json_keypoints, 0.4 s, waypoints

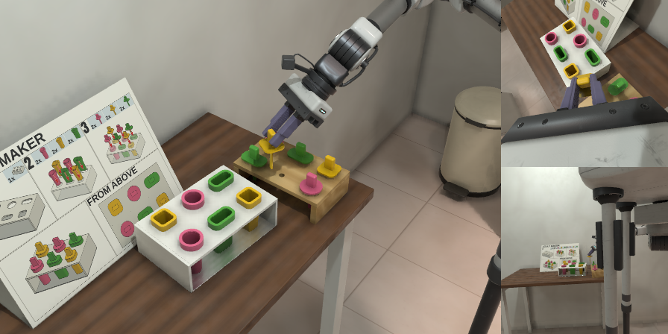R 429 544 187, -3 72 -69, 100 4 0, 21. Base. Camera -527 980 998, 71 -29 -65, -38 -92 -1
{"arm": {"points": [432.3, 457.6, 270.1, 408.6, 543.1, 186.7, 449.4, 544.7, 186.7]}, "base": [0.0, 0.0, 0.000]}

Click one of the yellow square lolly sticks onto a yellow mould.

{"arm": {"points": [380.4, 489.7, 277.6, 400.5, 574.8, 194.1, 427.6, 563.2, 194.1]}, "base": [0.0, 0.1, 0.000]}
